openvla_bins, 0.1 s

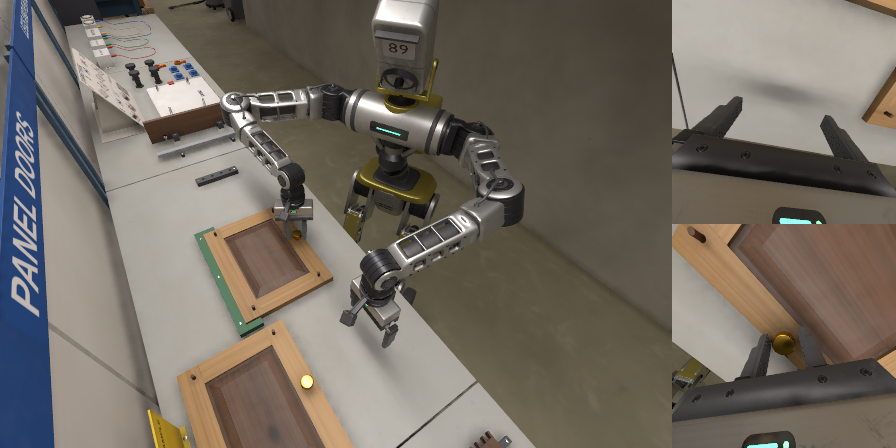R -124 34 1027, -1 78 62, -100 3 -4, 39. L 80 226 763, -1 68 73, -54 -62 57, 110. Base. Camera 825, 1 -68 -73

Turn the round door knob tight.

128 127 128 136 127 129 91 128 128 128 128 128 128 255 128 128 128
